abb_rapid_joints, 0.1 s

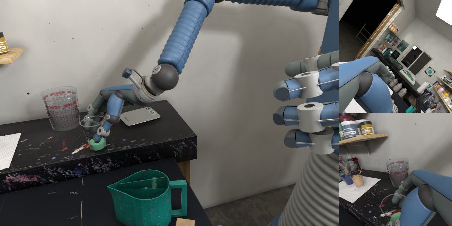R joints 100 12 40 71 54 60 -8, 967 -260 76, 64 12 -76, 26 -96 6, 58, tips 26 30 198, 37 114 200, 7 113 199, -22 108 194. L joints 143 56 19 143 -9 64 22, 659 261 363, 70 -66 -27, -70 -71 -6, 154, tips 26 17 196, 37 -167 199, 7 -168 200, -22 -169 194. Torso joints 317. Camera 934 532 477, -26 -87 -42, -95 30 -3
T_ROB_R: MoveAbsJ [100.5,12.4,39.5,70.8,53.8,60.2,-8.1], vmax, fine, tool0;
T_ROB_R: g_MoveTo 57.9;
T_ROB_R: Set_thumb [26.3,29.9,197.7];
T_ROB_R: Set_index [37.1,114.2,199.5];
T_ROB_R: Set_middle [7.1,113.2,199.4];
T_ROB_R: Set_ring [-21.7,107.8,193.7];
T_ROB_L: MoveAbsJ [142.5,55.5,18.5,143.0,-8.5,63.6,22.3], vmax, fine, tool0;
T_ROB_L: g_MoveTo 153.6;
T_ROB_L: Set_thumb [26.4,17.3,196.4];
T_ROB_L: Set_index [37.1,-167.0,198.5];
T_ROB_L: Set_middle [7.0,-167.6,199.6];
T_ROB_L: Set_ring [-22.1,-168.6,193.7];
Set_torso [317.3];

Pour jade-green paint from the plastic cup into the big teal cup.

T_ROB_R: MoveAbsJ [99.9,12.1,39.3,70.2,53.6,60.4,-7.8], vmax, fine, tool0;
T_ROB_R: g_MoveTo 43.4;
T_ROB_R: Set_thumb [27.3,40.3,196.2];
T_ROB_R: Set_index [36.9,108.0,198.7];
T_ROB_R: Set_middle [7.2,110.8,198.7];
T_ROB_R: Set_ring [-21.7,107.9,193.7];
T_ROB_L: MoveAbsJ [142.5,55.6,18.5,143.0,-8.6,63.6,22.3], vmax, fine, tool0;
